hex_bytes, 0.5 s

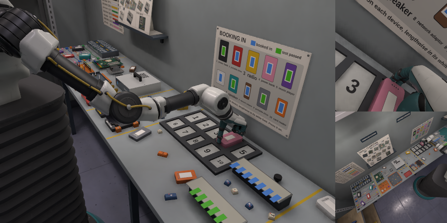R 248 605 879, 0 100 0, 86 0 50, 88, tips 16 -5 125, 24 98 126, 5 98 125, -10 43 56, -22 42 51. Base. Camera 634, 0 49 87, 100 -1 0

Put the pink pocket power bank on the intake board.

8008008008008008000007EE54781B8169867E780899F81D800800800800800800800800800
